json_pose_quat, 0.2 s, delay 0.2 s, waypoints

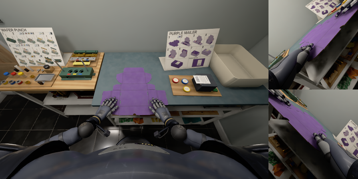R 331 -157 839, 28 9 -96, 91 29 30, 30, tips 55 104 74, 27 144 95, 5 155 101, -17 145 97, -40 121 88. L 341 168 839, 28 -11 -95, -88 36 -30, 29, tips 56 -104 74, 27 -143 98, 4 -154 101, -17 -144 98, -40 -122 85. Base. Head 0 57. Camera 118 0 1487, 54 0 -84, 0 -100 0
{"right": {"position": [0.331, -0.157, 0.839], "rotation": [0.089, 0.584, 0.798, 0.120], "gripper": 0.030, "thumb": [0.055, 0.104, 0.074], "index": [0.027, 0.144, 0.095], "middle": [0.005, 0.155, 0.101], "ring": [-0.017, 0.145, 0.097], "little": [-0.040, 0.121, 0.088]}, "left": {"position": [0.341, 0.168, 0.839], "rotation": [0.086, -0.553, 0.819, -0.127], "gripper": 0.029, "thumb": [0.056, -0.104, 0.074], "index": [0.027, -0.143, 0.098], "middle": [0.004, -0.154, 0.101], "ring": [-0.017, -0.144, 0.098], "little": [-0.040, -0.122, 0.085]}, "base": [0.000, 0.000, 0.000], "head": [-0.001, 0.996]}

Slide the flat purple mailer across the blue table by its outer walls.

{"right": {"position": [0.323, -0.157, 0.834], "rotation": [0.078, 0.587, 0.799, 0.106], "gripper": 0.016, "index": [0.027, 0.144, 0.096], "middle": [0.006, 0.145, 0.111], "ring": [-0.017, 0.142, 0.101], "little": [-0.040, 0.123, 0.085]}, "left": {"position": [0.338, 0.170, 0.832], "rotation": [0.074, -0.553, 0.822, -0.112], "gripper": 0.015, "thumb": [0.056, -0.104, 0.075], "index": [0.028, -0.142, 0.097], "middle": [0.005, -0.147, 0.108], "ring": [-0.017, -0.141, 0.102], "little": [-0.040, -0.123, 0.085]}, "base": [0.001, 0.000, 0.000]}
